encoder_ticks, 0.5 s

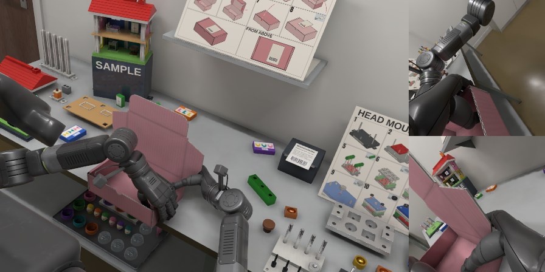R joints 50 25 -32 81 97 -53 21, 584 -24 66, -28 91 -31, 95 30 0, 96, tips 15 -8 123, 21 106 124, 4 106 126, -13 106 122, -28 104 102. L joints 65 18 -55 101 67 -78 -29, 473 -44 19, 17 0 -99, 4 100 0, 24, tips 15 -28 123, 21 -67 125, 4 -68 125, -12 -68 121, -27 -68 109. Torso joints 180. Base. Camera -128 -418 793, 75 33 -58, 48 -87 13
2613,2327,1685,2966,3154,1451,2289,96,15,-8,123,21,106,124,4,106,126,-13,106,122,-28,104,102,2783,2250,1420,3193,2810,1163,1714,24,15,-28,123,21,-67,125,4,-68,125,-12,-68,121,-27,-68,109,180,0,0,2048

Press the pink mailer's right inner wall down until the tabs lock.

2613,2327,1685,2965,3156,1449,2286,96,13,-8,123,21,106,124,4,106,125,-13,107,121,-28,105,102,2785,2244,1418,3192,2807,1163,1719,8,16,-45,119,20,-56,122,4,-63,124,-13,-66,121,-27,-65,109,180,0,0,2048
